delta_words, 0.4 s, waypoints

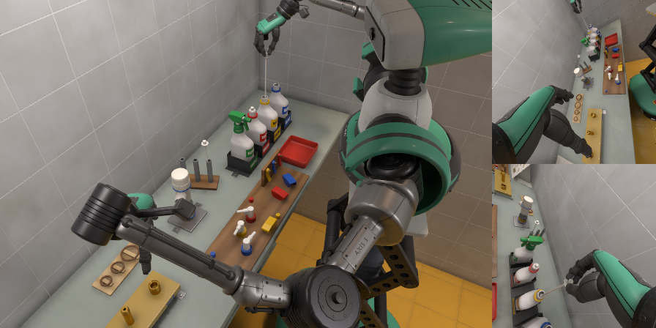R 63 617 1285, -7 100 1, -96 -7 -28, 4, tips 15 35 124, 24 54 126, 6 54 125, -10 42 59, -21 41 53. L -187 564 419, 0 100 0, 11 0 -99, 96, tips 15 12 123, 21 -106 124, 4 -106 125, -13 -107 122, -28 -104 102. Base. Camera 1823, -1 67 74, 100 2 0

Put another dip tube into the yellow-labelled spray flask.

R down 14 away 1 tipaway 0 close 4t503506499i499495498m500499499r500500500l500500501 L right 0 B500500500
